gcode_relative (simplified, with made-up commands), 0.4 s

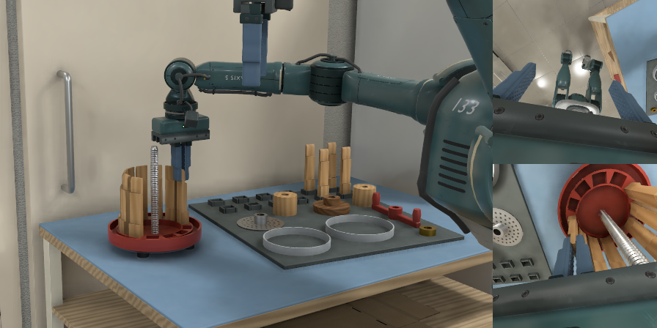R 589 -424 143, 0 -3 -100, 79 61 -2, 6. L 397 125 415, 0 0 -100, 0 -100 0, 110. Base. Camera 326 1071 508, 8 -97 -22, -100 -9 2

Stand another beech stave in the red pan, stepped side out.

T1 G91 G1 X0.4 Y-0.2 Z-1.0 A0.2 B0.3 C0.0 S25.9
